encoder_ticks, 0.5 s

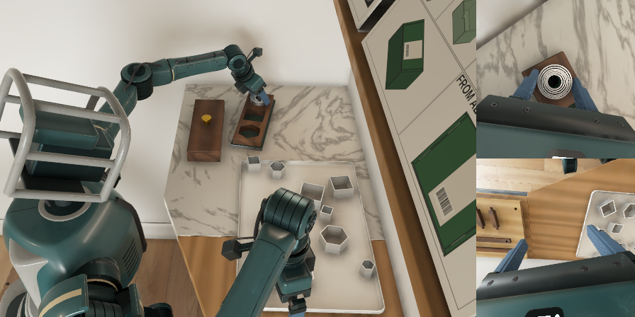R joints 144 57 -108 99 -56 113 -136, 370 -300 247, 0 0 -100, 0 100 0, 110. L joints 108 58 -114 53 95 -60 -163, 615 579 50, 47 18 -86, 38 -93 1, 61. Torso joints 266. Base. Camera 162 -763 986, 21 73 -65, 96 -27 0
3686,2695,821,3172,1405,3334,504,110,3280,2710,752,2650,3124,1365,195,61,266,0,0,2048

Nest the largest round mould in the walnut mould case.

3686,2696,821,3173,1405,3334,504,110,3283,2710,753,2649,3123,1361,194,76,266,0,0,2048
